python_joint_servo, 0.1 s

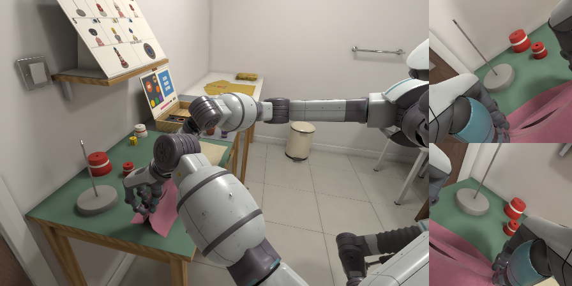R joints 112 17 -70 83 42 -86 58, 903 67 867, -1 -1 -100, 100 1 -1, 0, tips 21 49 154, 30 66 156, 6 63 155. L joints 96 40 -45 91 45 -83 34, 904 254 863, -1 0 -100, -100 0 1, 0, tips 21 -45 155, 30 -63 155, 6 -64 155. Torso joints 285. Base. Camera 611 691 1359, 19 -85 -49, -97 -24 3
right.servo_j([1.957, 0.290, -1.215, 1.445, 0.740, -1.496, 1.015])
right.gripper.move(0.000)
right.move_thumb(0.021, 0.049, 0.154)
right.move_index(0.030, 0.066, 0.156)
right.move_middle(0.006, 0.063, 0.155)
left.servo_j([1.674, 0.695, -0.779, 1.595, 0.780, -1.457, 0.590])
left.gripper.move(0.000)
left.move_thumb(0.021, -0.045, 0.155)
left.move_index(0.030, -0.063, 0.155)
left.move_middle(0.006, -0.064, 0.155)
torso.move(0.285)
base.move(0.000, 0.000, 0.000)

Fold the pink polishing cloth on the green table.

right.servo_j([1.976, 0.275, -1.202, 1.403, 0.751, -1.495, 0.986])
right.move_thumb(0.023, 0.066, 0.149)
right.move_index(0.029, 0.053, 0.151)
right.move_middle(0.007, 0.058, 0.153)
left.servo_j([1.707, 0.674, -0.777, 1.554, 0.786, -1.468, 0.569])
left.move_thumb(0.022, -0.062, 0.149)
left.move_index(0.029, -0.052, 0.151)
left.move_middle(0.006, -0.060, 0.153)
